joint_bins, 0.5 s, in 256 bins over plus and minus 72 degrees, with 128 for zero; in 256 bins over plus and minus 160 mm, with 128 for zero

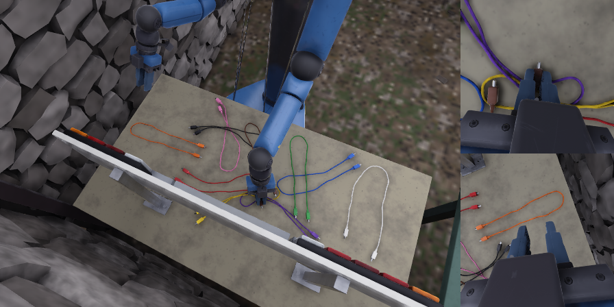R joints 1 0 119 1 -87 -1, 530 -219 245, 53 0 -85, 0 -100 0, 26. L joints 6 19 56 -15 -57 42, 588 322 20, 28 26 -92, 67 -74 0, 11. Torso joints 772. Base. Camera 803 405 1042, -27 -26 -93, -59 81 -5

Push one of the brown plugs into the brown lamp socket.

128 128 128 128 128 128 70 115 123 152 124 114 129 0 128 128 128 128
